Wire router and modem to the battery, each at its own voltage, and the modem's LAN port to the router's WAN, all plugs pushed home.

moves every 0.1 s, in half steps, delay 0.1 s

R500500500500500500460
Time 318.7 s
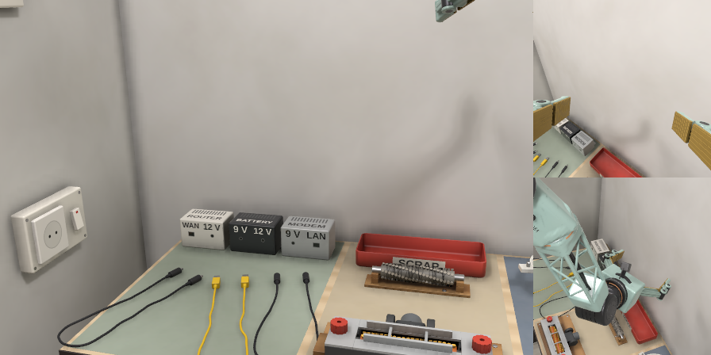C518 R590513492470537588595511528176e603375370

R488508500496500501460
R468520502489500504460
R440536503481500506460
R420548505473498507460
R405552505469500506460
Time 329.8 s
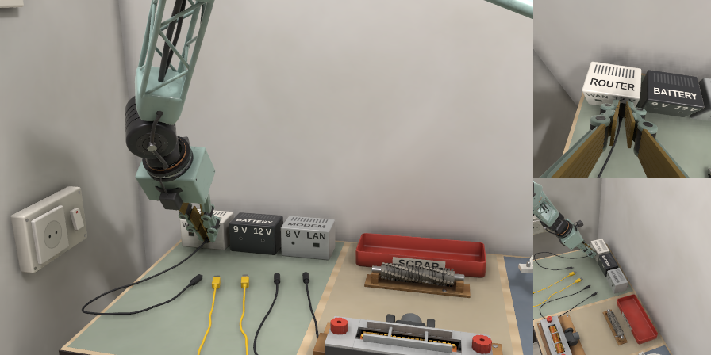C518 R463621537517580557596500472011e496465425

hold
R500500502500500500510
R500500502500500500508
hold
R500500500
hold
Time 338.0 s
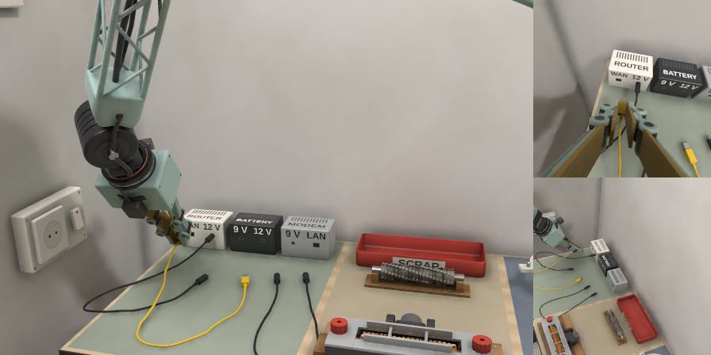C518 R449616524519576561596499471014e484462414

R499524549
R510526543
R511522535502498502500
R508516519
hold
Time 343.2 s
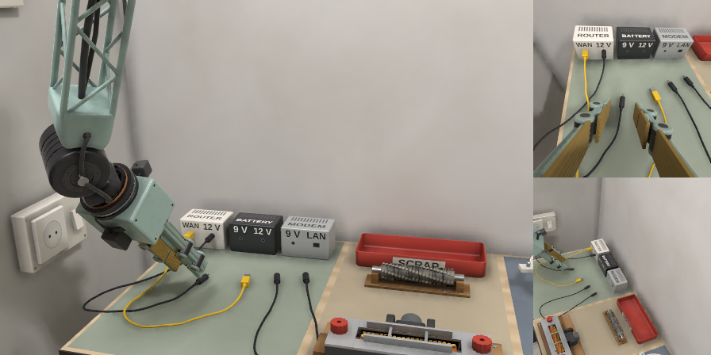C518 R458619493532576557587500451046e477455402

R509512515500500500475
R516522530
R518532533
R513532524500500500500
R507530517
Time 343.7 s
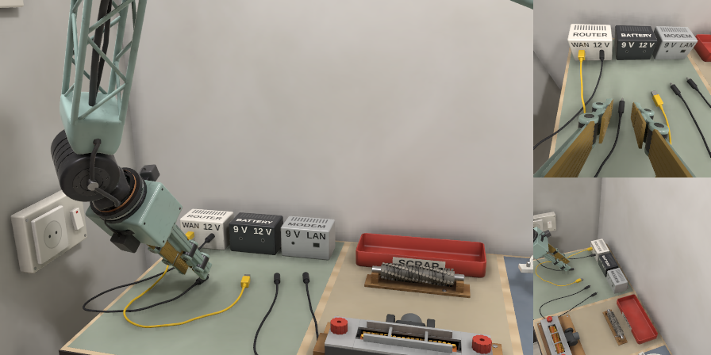C518 R461623499532576556587500450023e478460407

R506528513
R503516506
hold
R500500498
R502500500500500500479
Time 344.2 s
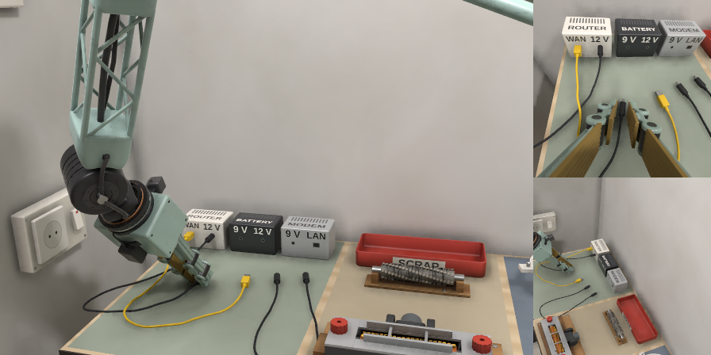C518 R461628501532576557587500451021e478463409

hold
hold
hold
hold
hold
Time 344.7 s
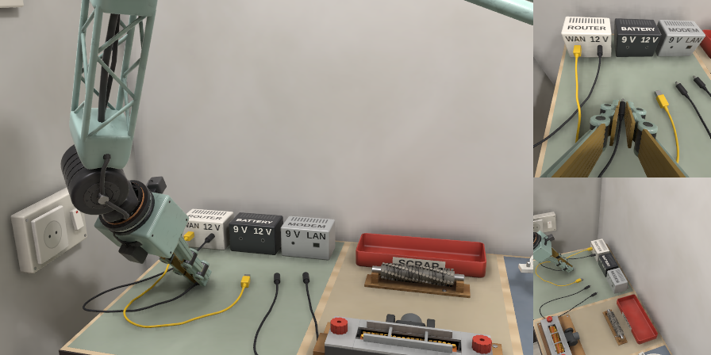C518 R462628501532576557587500451011e478463409

hold
hold
R498480500
R500460502
R509440504500498500500
R525440512500496500500
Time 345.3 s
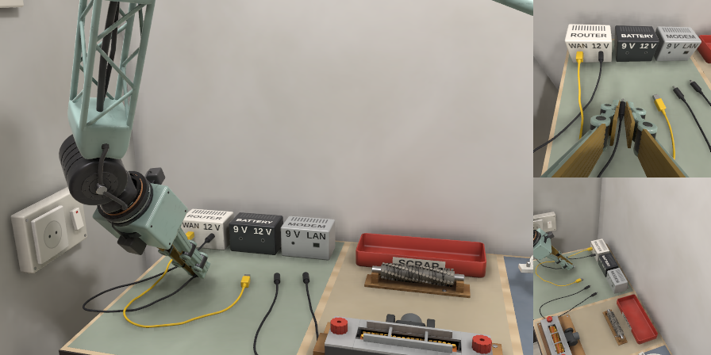C518 R462621501532575557587500451011e480457408

R552458527500490500500
R574482539498482500500
R586500547498480500500
R583500544500480500500
R567504541500484500500
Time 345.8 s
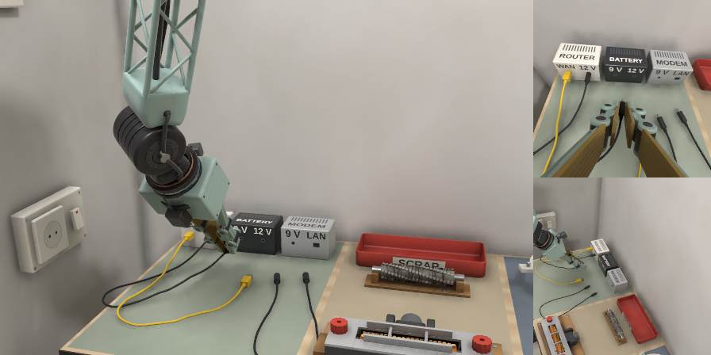C518 R480615511523576561594500465011e496447415

R552510537500490500500
R533518537
R521522537502498498500
R512522534
R509518529
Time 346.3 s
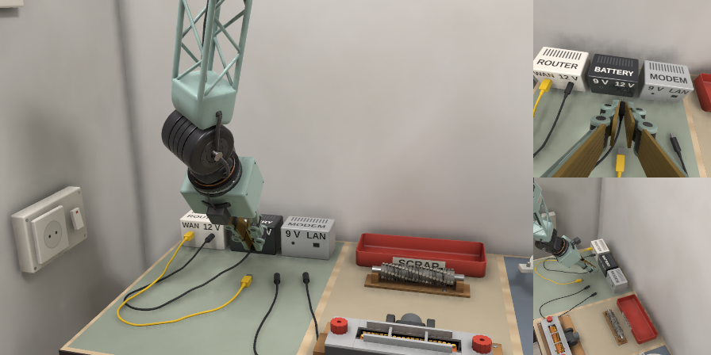C518 R489620520520576562595499470011e503451423

R505512517
hold
hold
hold
R501500508
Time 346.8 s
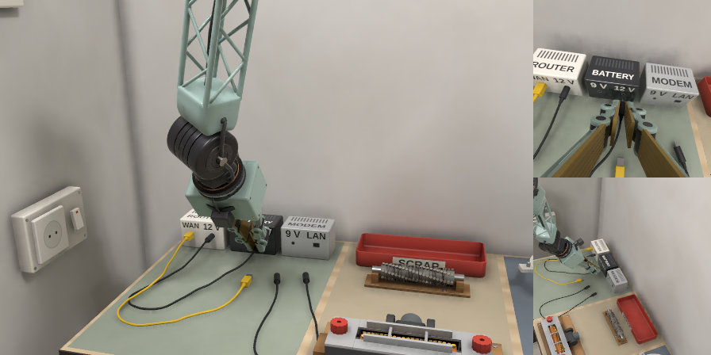C518 R490621523520576562595500470011e503453424

R503500514
R505500515
R504500511
R504500511
R505500513
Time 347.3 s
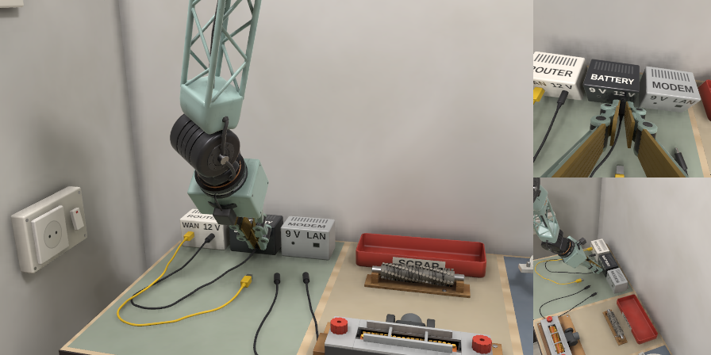C518 R491621526520576562595500470011e505454426

R505500515
R506500519
R506500521
R506500523
R506500519
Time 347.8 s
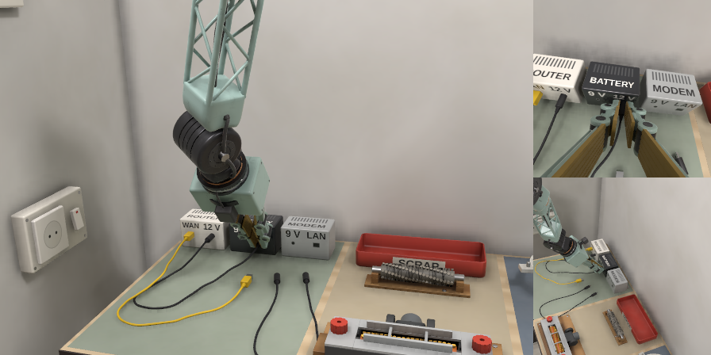C518 R491621528520577561595499470011e506454427

hold
R502500512
R499500504
R498500500504500499500
R499500496
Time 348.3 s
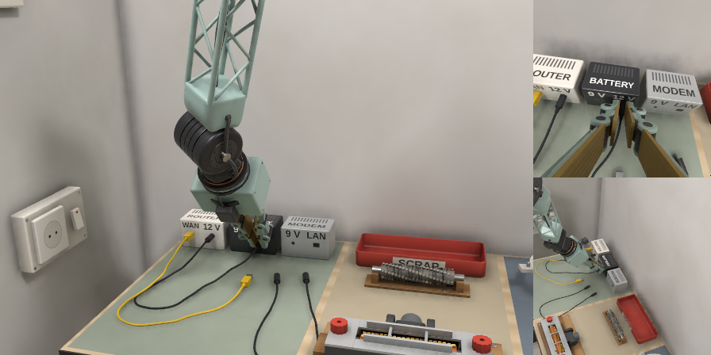C518 R491621527520576562595500470011e506454426

hold
hold
R502500500
R502500502500500500518
hold
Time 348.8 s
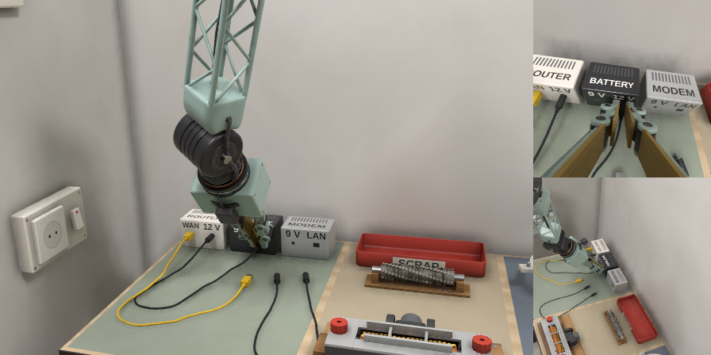C518 R491621527520575563595500470011e506454426

R500500502
hold
hold
hold
R496480489
R493462475500500500517
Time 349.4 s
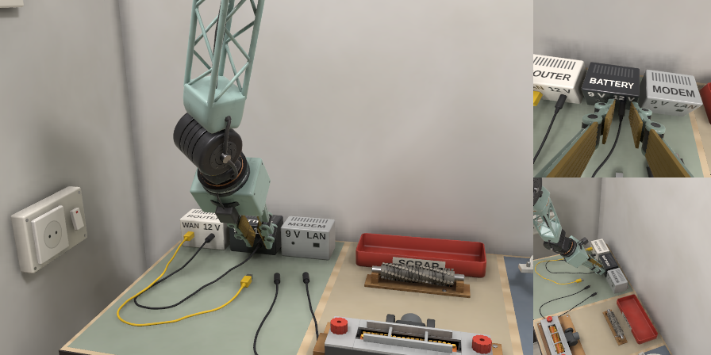C518 R491621527520576562595499470030e506453426

R498454456498496500500
R509468437494490501500
R522488419490482502500
R531508405488476502500
R537522402486474501500
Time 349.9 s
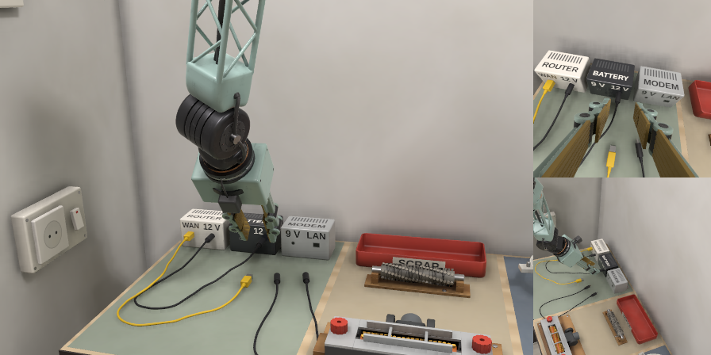C518 R493613512513578561598500480046e509439419

R535522406484474501500
R529518424486480501500
R523514447488486500500
R511508472
R506504491
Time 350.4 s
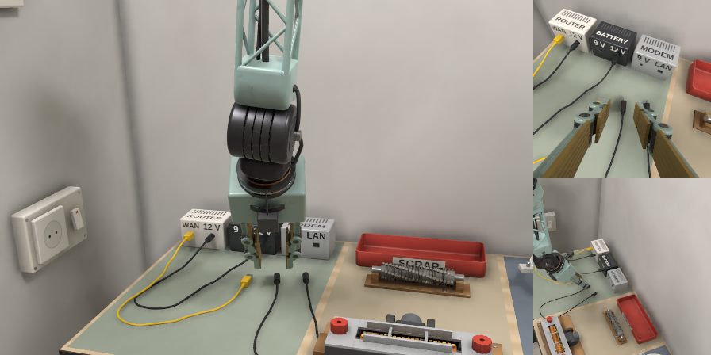C518 R500617492501583556600500498046e515433419

hold
hold
hold
hold
R501514514500498500475
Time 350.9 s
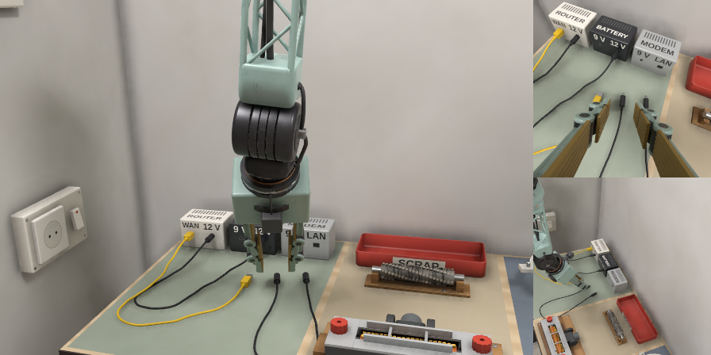C518 R500618492501584554600500498046e515433419

R501528528
R502538530
R500534522
R501532516
R500530512
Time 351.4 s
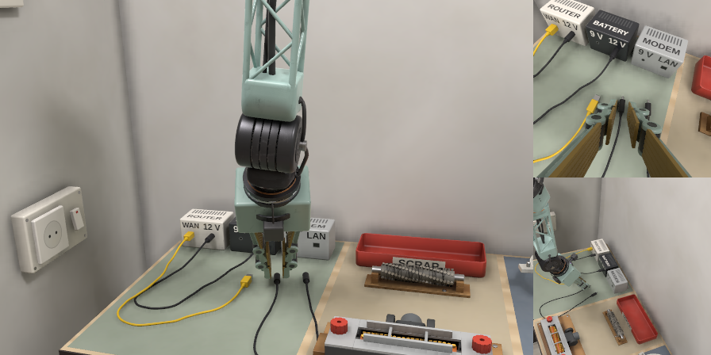C518 R501625498501584554600500499022e516441425

R499516504
hold
R500500500500500500490
R500500502500500500479
hold
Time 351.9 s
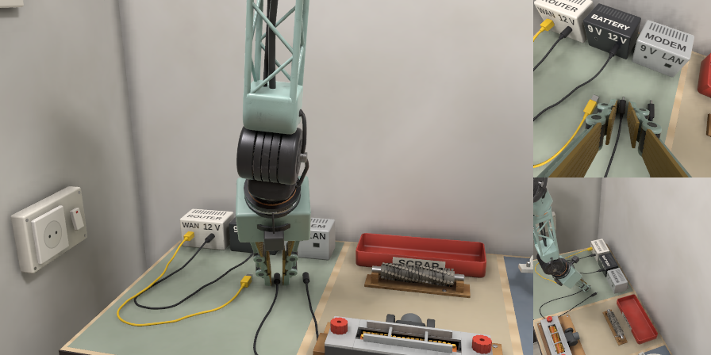C518 R501628499501584554600500499021e515443426

hold
R500500500
hold
hold
hold
R500478500
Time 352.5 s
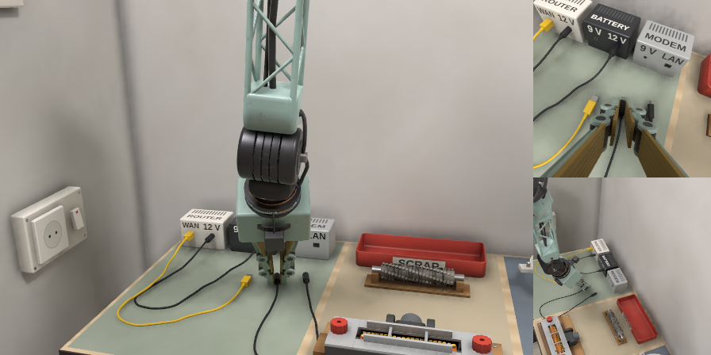C518 R501628499501584554600500499011e515443426

R498456500
R491440506500502500500
R481442516500506500500
R466460527498512498500
R454482535500516498500
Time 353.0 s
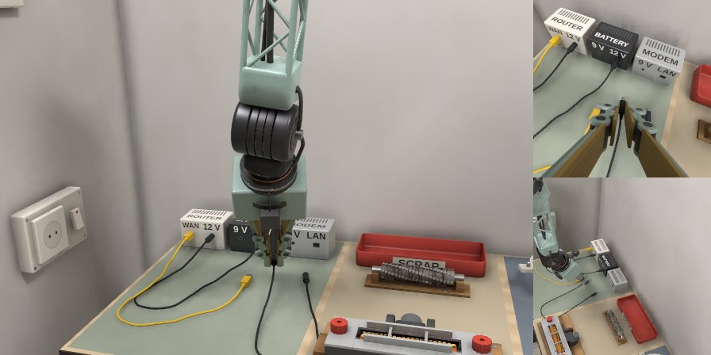C518 R498616501502584555600500496011e516434420

R446500538502518500500
R446500540504520499500
R446498540502518500500
R446502540500518500500
R451502542502518502500
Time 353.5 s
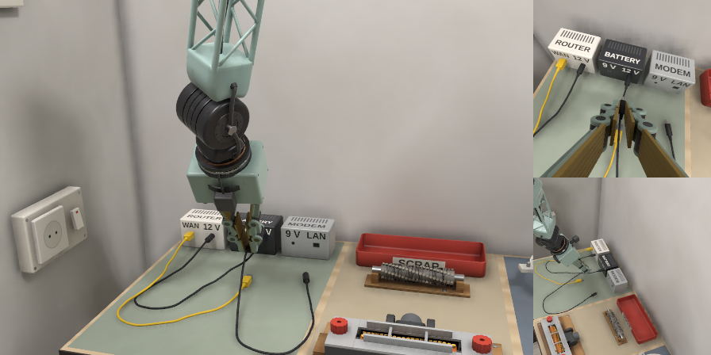C518 R484615512512584552598499479011e505442419

R457506543502516502500
R476514545504510501500
R492520544
R504524542
R509524535
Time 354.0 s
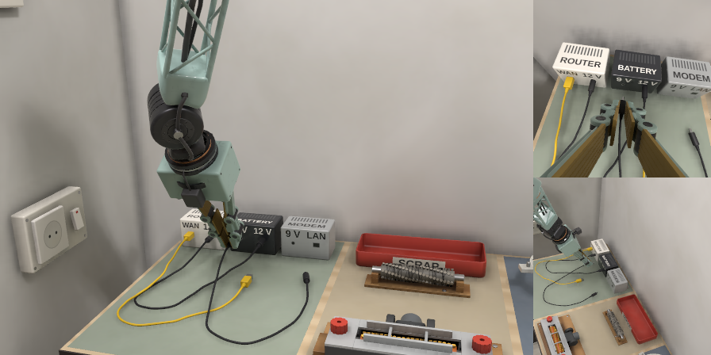C518 R477619523518584551595499469011e502453423

R508516521
hold
R500498500
R500500500
hold
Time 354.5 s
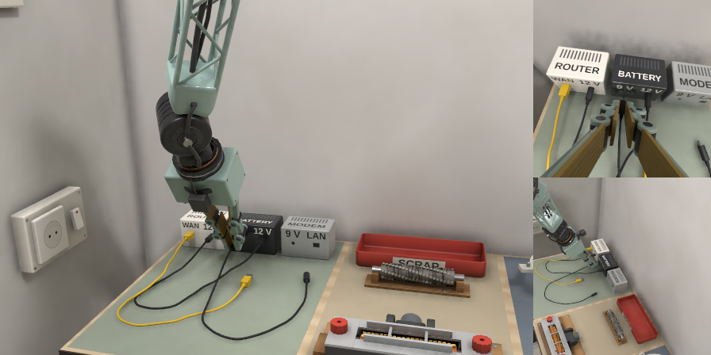C518 R478621526516584552595500470011e503455425

R503500506
R505500513
R505500515
R502500512
R502500512
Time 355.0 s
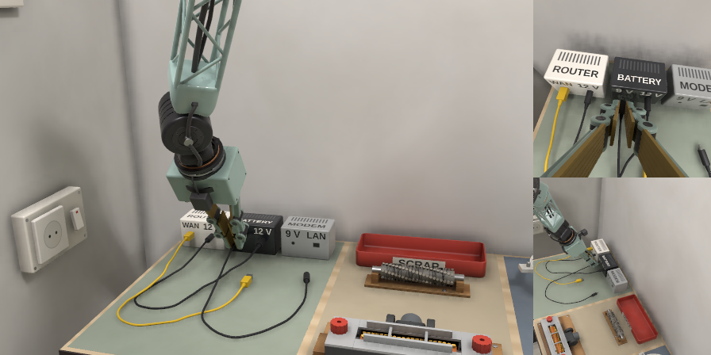C518 R479621529517584552595500470011e504456426

R505500513
R505500515
R505500517
R506500519
R506500519
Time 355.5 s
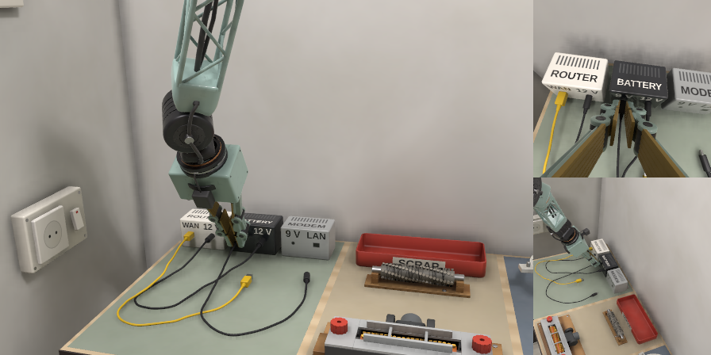C518 R479622531517584551595500470011e505457427

R506500519
hold
R503500514
R499500506
R500500502
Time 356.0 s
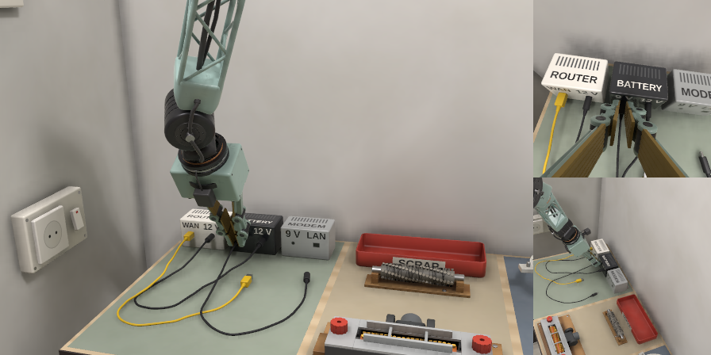C518 R480621531516585550595500470011e505457427

R500500498
R500500498
hold
hold
R502500498
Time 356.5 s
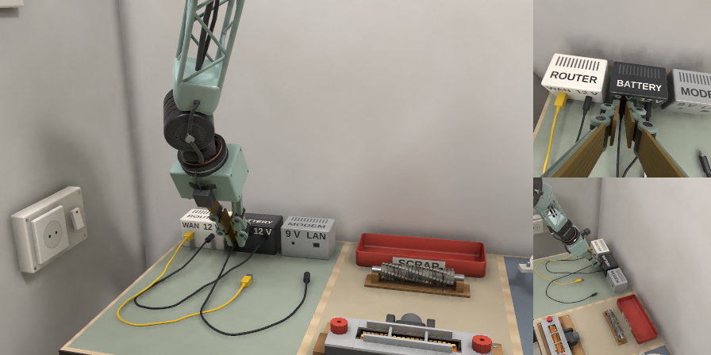C518 R480622531516583553595500470011e504457427

hold
hold
R500500502
R500500502498500498518
hold
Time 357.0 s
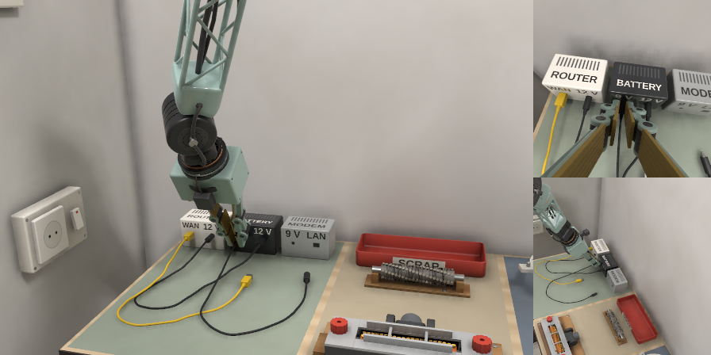C518 R479622531517583553595500470011e504457427

hold
hold
hold
hold
R499482492
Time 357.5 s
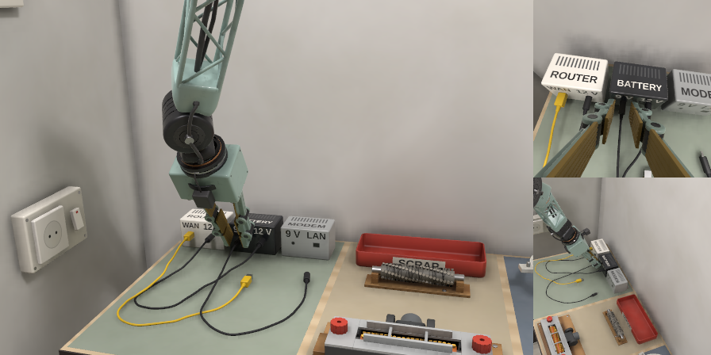C518 R479622531517584552595499470030e504457427

R499462482500500500516
R506450466500498500500
R520458454498496500500
R544478443498494500500
R563500435498490500500
